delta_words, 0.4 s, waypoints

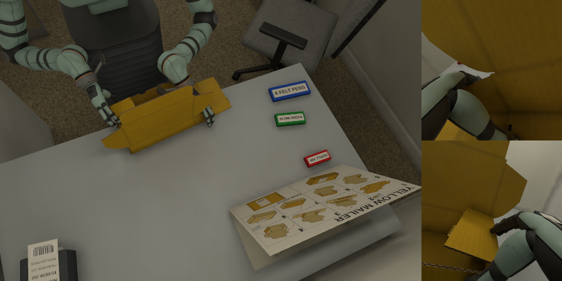R -246 882 449, 58 80 -17, 13 -30 -95, 80, tips 14 -7 102, 17 82 106, 3 90 105. L 9 939 458, 1 92 -39, -90 18 41, 81, tips 15 4 104, 18 -89 104, 3 -89 105. Base. Camera 1760, 6 93 38, 100 -6 0

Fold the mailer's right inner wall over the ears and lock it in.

R right 9 down 3 away 3 tipaway 2 cw 2 tipleft 7 close 3t500501501i500496501m500500500 L right 1 down 10 near 1 tipright 2t494500500i499499500m500500499 B500500500
